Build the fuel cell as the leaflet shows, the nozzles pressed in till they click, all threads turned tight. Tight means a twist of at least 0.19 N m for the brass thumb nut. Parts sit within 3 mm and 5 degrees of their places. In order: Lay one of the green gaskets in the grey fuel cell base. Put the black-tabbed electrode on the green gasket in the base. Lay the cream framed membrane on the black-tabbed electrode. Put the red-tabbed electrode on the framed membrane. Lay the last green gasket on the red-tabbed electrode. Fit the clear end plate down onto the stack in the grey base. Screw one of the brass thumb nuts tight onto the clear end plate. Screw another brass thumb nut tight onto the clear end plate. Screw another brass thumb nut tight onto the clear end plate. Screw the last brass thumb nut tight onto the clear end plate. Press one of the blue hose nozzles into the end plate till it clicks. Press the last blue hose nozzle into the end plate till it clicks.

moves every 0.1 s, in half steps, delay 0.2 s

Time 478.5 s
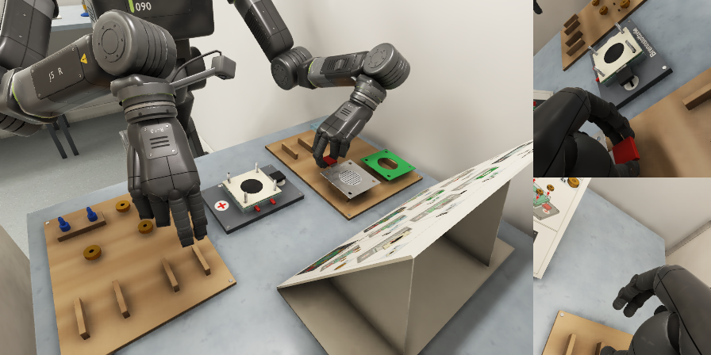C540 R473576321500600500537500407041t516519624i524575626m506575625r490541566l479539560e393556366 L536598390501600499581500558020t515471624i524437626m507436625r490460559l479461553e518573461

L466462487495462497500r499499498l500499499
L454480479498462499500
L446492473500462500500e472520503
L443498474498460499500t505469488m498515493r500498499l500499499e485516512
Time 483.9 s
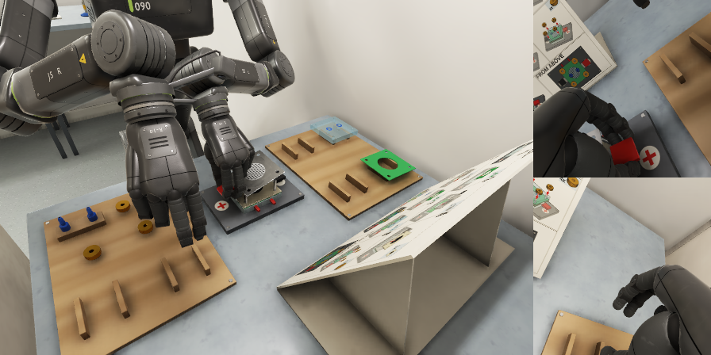C540 R473577321500600500537500407041t516519624i524575626m506575625r490541566l479539560e393556366 L480598361499600495444503583020t515472625i523437626m505437624r490457555l478458550e504574450

L494480501494500508500
L494480498492500512500
L494484498
hold
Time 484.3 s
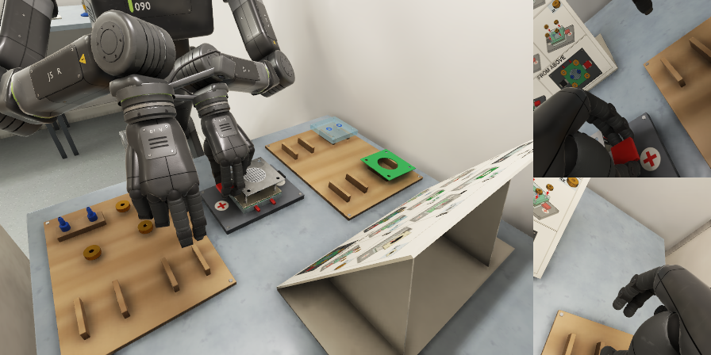C540 R473577321500600500537500407041t516519624i524575626m506575625r490541566l479539560e393556366 L480596360497600494444503583020t515472625i523437626m505436625r490457555l478458550e504574450

L499496502
hold
hold
L499500502504500493500
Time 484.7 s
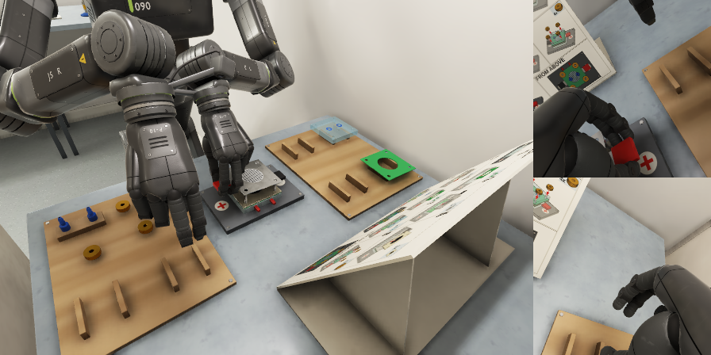C540 R473576321500600500537500407041t516519624i524575626m506575625r490541566l479539560e393556366 L479595360493599492444503583020t515472625i523437626m505436625r490457555l478458550e504574450

L497502501508502488500
L497504498513502485500
L498504499513502485500t503470488i498519492
L499506502508500488500
L501508503504500493500
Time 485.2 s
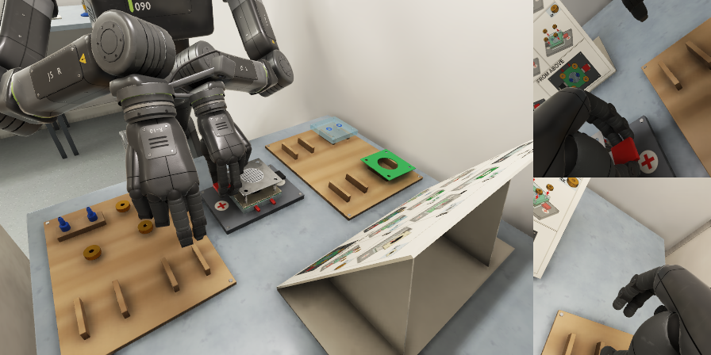C540 R473576321500600500537500407041t516519624i524575626m506575625r490541566l479539560e393556366 L479595360500600497445502583020t515472625i523437626m505436625r490457555l478458550e503573447

L501508503502500497500
L501506503
L502506504
hold
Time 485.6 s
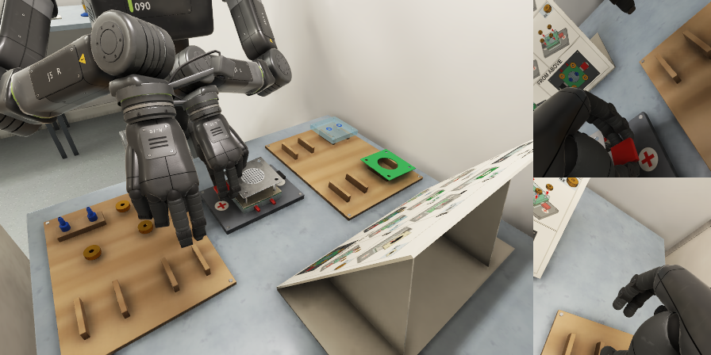C540 R473577321500600500537500407041t516519624i524575626m506575625r490541566l479539560e393556366 L479597359505600501445502583020t513472624i523438625m505436625r490457555l478458550e502571446

L502500504497500505500
L504498505493500510500
L504498505492500512500
L502498504493500510500
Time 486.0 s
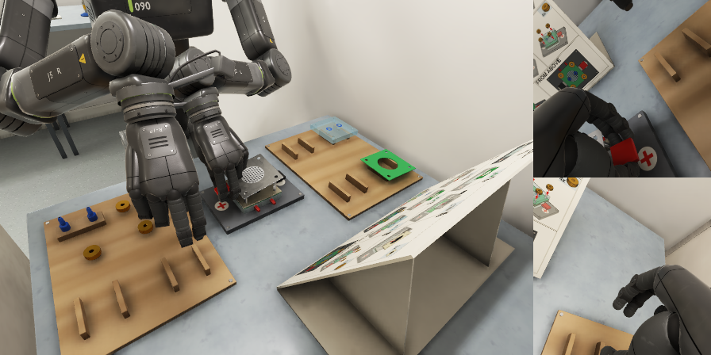C540 R473577321500600500537500407041t516519624i524575626m506575625r490541566l479539560e393556366 L479598360505600501445502583020t513472624i523438625m505437625r490457555l478458550e502572446

L501504503496500507500t505469489m500512496e509504508
L499508502
hold
L499504502
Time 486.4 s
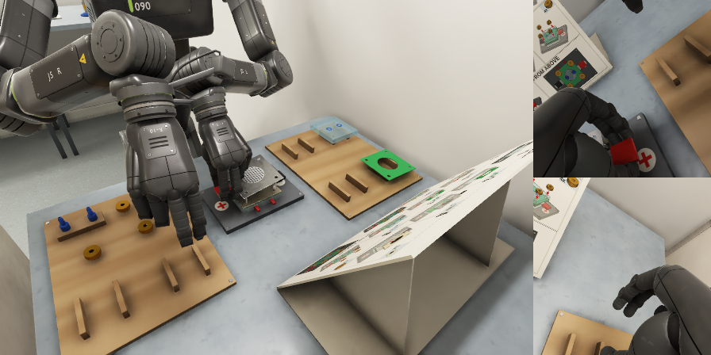C540 R473576321500600500537500407041t516519624i524575626m506575625r490541566l479539560e393556366 L479598360498600497445502583020t513472624i523438625m505437624r490457555l478458550e503573449

L499502502498500499500
hold
hold
L501502503500500500500
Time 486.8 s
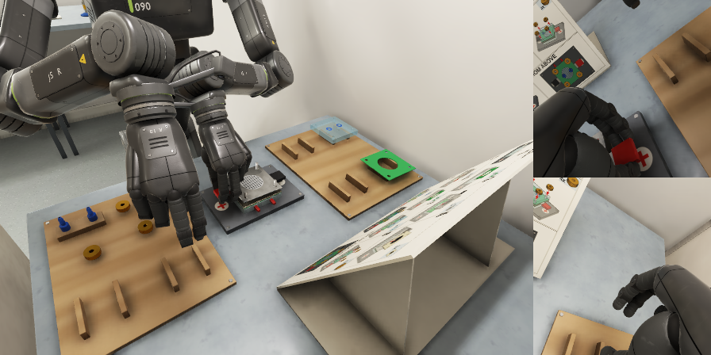C540 R473577321500600500537500407041t516519624i524575626m506575625r490541566l479539560e393556366 L479599360498600497445502583020t514473625i523438625m506437625r490457555l478458550e503574449

L501510503501500498500
L502516501
L502516501501500498500
L501510503
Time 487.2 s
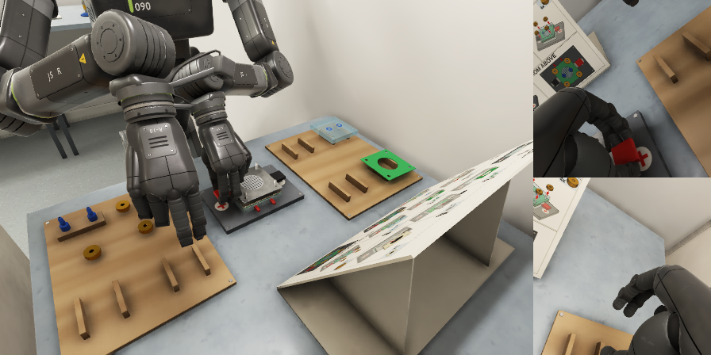C540 R473576321500600500537500407041t516519624i524575626m506575625r490541566l479539560e393556366 L479601360498600497445502583020t514473625i523438625m506437625r490457555l478458550e503574449

L501502503501500498500
hold
hold
Lt503476492i499514495m500509496
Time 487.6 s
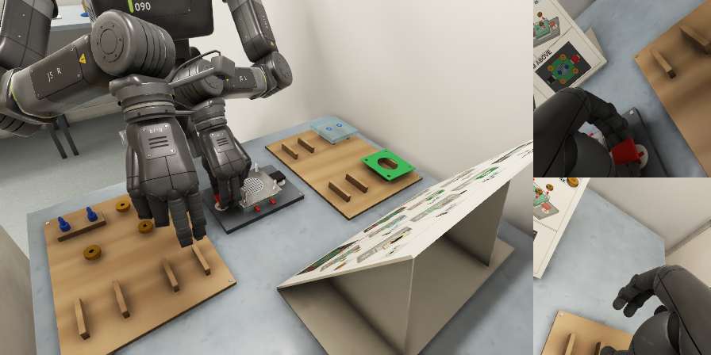C540 R473576321500600500537500407041t516519624i524575626m506575625r490541566l479539560e393556366 L479603360499600497445502583020t514473625i523438625m506437625r490457555l478458550e503574449

Lt501491498i500505499m500503499
Lt500501500i500499500m500499500
Lt500501500i499499500m500499500
Lt500501500i499498500m500498500
Lt500502500i500498500m500498500
Lt500505500i500494500m500494500r500501501l500501501
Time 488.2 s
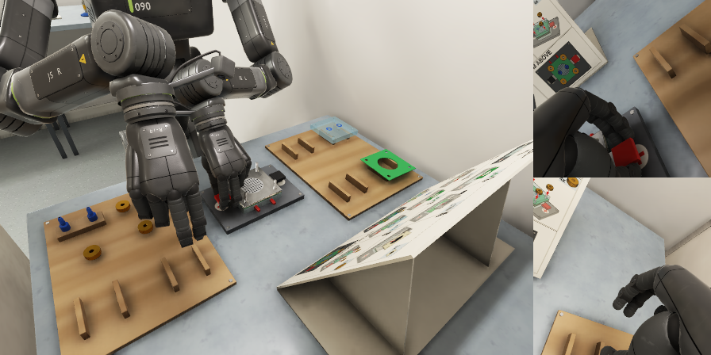C540 R473577321500600500537500407041t516519624i524575626m506575625r490541566l479539560e393556366 L479603359500600498445502583024t514475625i523436625m506435626r490457555l478458550e503574449

Lt500508500i500490500m500491500r500501502l501503503
Lt500505500i501492500r500502506l500501504
Lr500501504l501502504
Lr500501507l501501505
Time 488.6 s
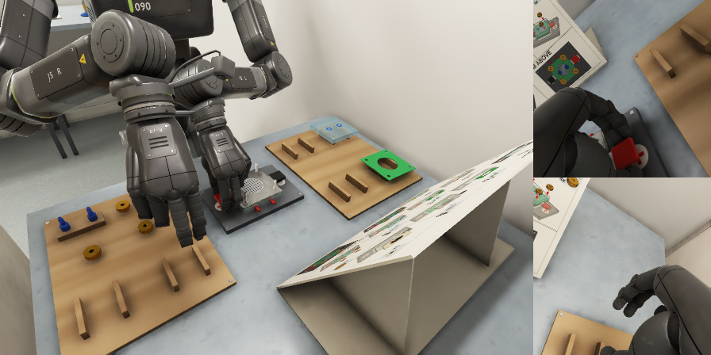C540 R473577321500600500537500407041t516519624i524575626m506575625r490541566l479539560e393556366 L479603359500600498445502583035t514479625i523430625m506429626r490458557l478459552e503574449

Lr500501505
Lr500501503l500499503
Lr500500502l500500502
L499492502r500500501
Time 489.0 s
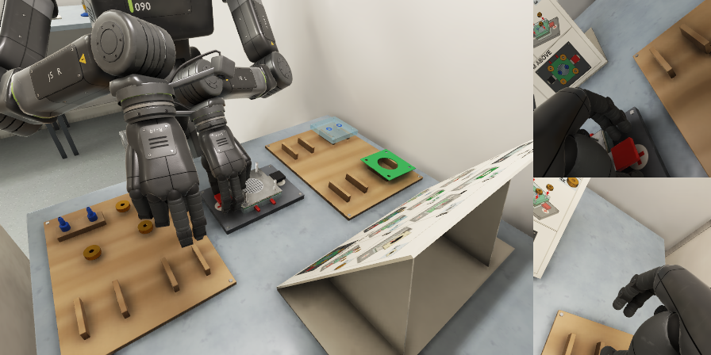C540 R473576321500600500537500407041t516519624i524575626m506575625r490541566l479539560e393556366 L479603359500600498445502583041t514482625i524425625m506426626r490459564l479461558e503574449

L499470502
L501446503
L501434503
L501436503
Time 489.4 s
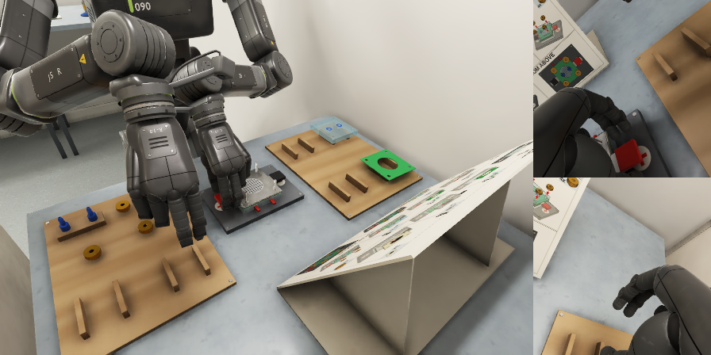C540 R473577321500600500537500407041t516519624i524575626m506575625r490541566l479539560e393556366 L479598359500600498445502583041t514482625i524425625m506426626r490460566l479461560e503573448

L499456502
hold
hold
hold
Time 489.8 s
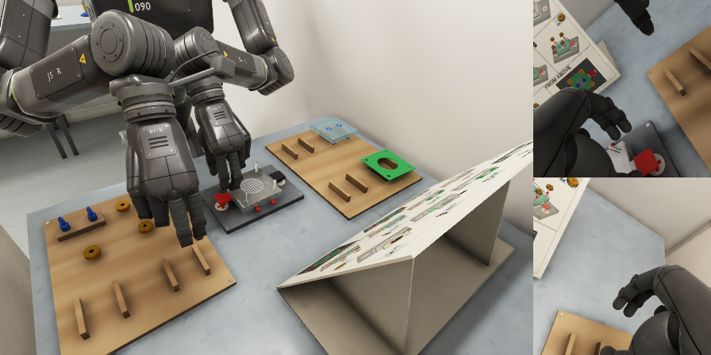C540 R473576321500600500537500407041t516519624i524575626m506575625r490541566l479539560e393556366 L479590359500600498445502583041t514482625i524425625m506426626r490460566l479461560e503570445

Lt501500500i500498501m500499500
Lt501507501i500491502m500495501r500501505l500500501
Lt500518501i498483501m500485501r499499525l501502514
Lt500525499i498476499m499475500r497473550l499490538
Lt500522497i498479497m498475499r497444548l494458546
Lr499444527l492436526
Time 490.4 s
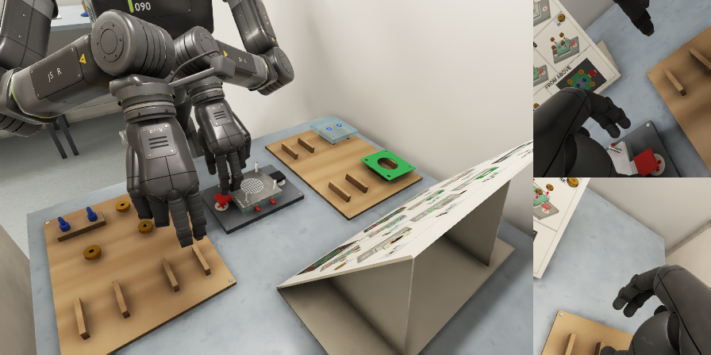C540 R473577321500600500537500407041t516519624i524575626m506575625r490541566l479539560e393556366 L479590359500600498445502583057t515490626i523415627m506419627r490462575l479463564e503570445

Lm499493499r500461505l495450504
Lr500482498l500478495
Lt500501500r500491498l500493497
Lr500496499l500495498
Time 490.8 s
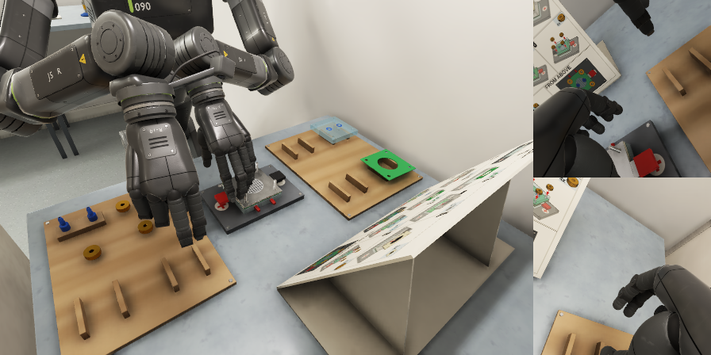C540 R473577321500600500537500407041t516519624i524575626m506575625r490541566l479539560e393556366 L479590359500600498445502583096t515511623i521395625m504394626r488399623l472402605e503570445

Ll499496498
L514498507500494500500
L538498516500484500500e517500511
L560500526500472500500e524502518
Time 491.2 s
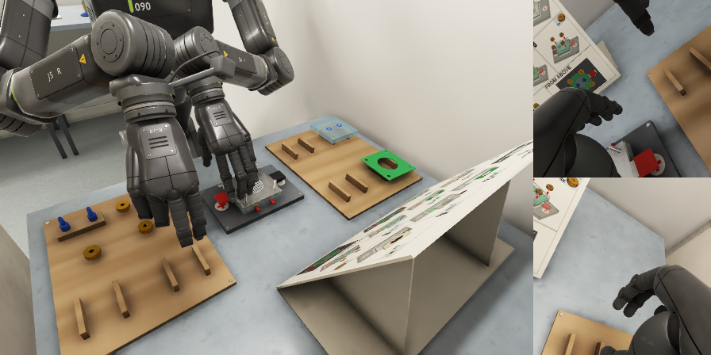C540 R473577321500600500537500407041t516519624i524575626m506575625r490541566l479539560e393556366 L479590359500600498445502583096t515512623i521395625m504394626r487393621l472397603e503570445

L574500530500466500500
L581502533500462500500
L583500534500462500500
L583500534500462500500
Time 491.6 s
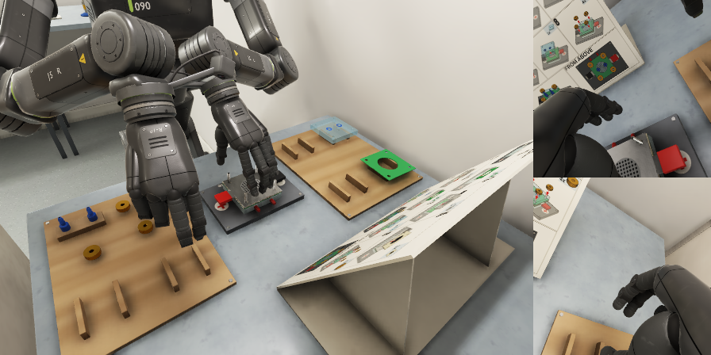C540 R473576321500600500537500407041t516519624i524575626m506575625r490541566l479539560e393556366 L489590363500600498432502573096t515512623i521395625m504394626r487393621l472396602e507571448

L581500533501462498500
L584502533499462497500e525498517
L584502533499462497500
L584500533501460498500
